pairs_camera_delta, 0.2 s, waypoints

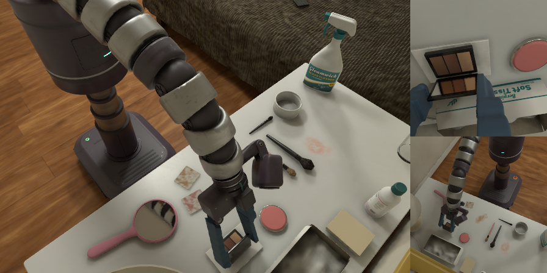R 103 233 682, 30 80 52, 75 -54 39, 73. Camera 745, 0 -59 -81

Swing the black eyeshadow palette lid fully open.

position x=+0 y=+1 z=+0 rotation rx=+0.0 ry=-0.1 rz=+0.0 grip=-9
